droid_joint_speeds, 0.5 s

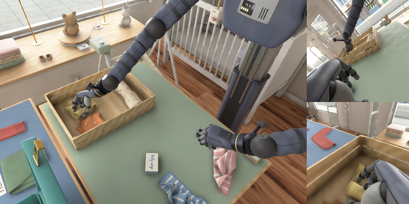R joints 39 22 -50 35 -9 -37 133, 692 -380 834, 55 17 -82, 29 -96 0, 26, tips 15 18 124, 15 75 125, 6 43 75, -10 40 67, -22 39 60. L joints 13 47 -45 98 101 -39 -74, 411 123 918, 9 -36 -93, -23 90 -37, 30, tips 15 -15 125, 15 -78 126, 6 -43 74, -10 -40 66, -22 -39 59. Torso joints 878. Base. Camera 872 328 1604, -46 -51 -72, -76 65 3

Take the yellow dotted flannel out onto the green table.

[0.02, -0.02, 0.00, -0.06, -0.01, 0.03, 0.00, 0.80, 0.000, 0.010, 0.000, 0.000, -0.008, 0.000, 0.000, 0.000, 0.000, 0.000, 0.000, 0.000, 0.000, 0.000, 0.000, 0.00, 0.00, 0.00, 0.00, 0.00, 0.00, 0.00, 0.68, 0.000, 0.000, 0.000, 0.000, 0.000, 0.000, 0.000, 0.000, 0.000, 0.000, 0.000, 0.000, 0.000, 0.000, 0.000, 0.000, 0.000, 0.000, 0.000]
